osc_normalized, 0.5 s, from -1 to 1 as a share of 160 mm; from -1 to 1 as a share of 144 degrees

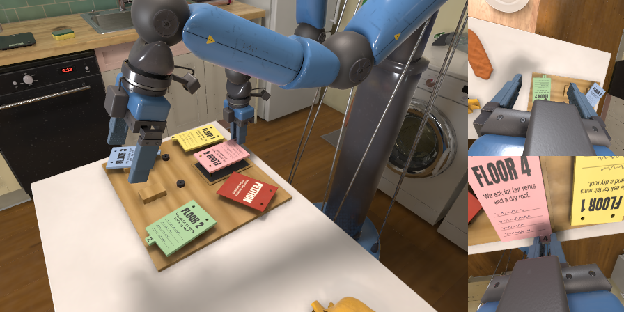R 330 -176 60, 0 0 -100, 0 -100 0, 20. L 710 47 304, 38 -10 -92, -2 -99 10, 94. Base. Camera 789 473 612, -44 -65 -62, -82 57 -1

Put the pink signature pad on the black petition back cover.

[0.001, -0.005, -0.007, 0.000, 0.000, 0.000, 0.99, 0.000, 0.000, 0.000, 0.000, 0.000, 0.000, -1.00, 0.000, 0.000, 0.000]
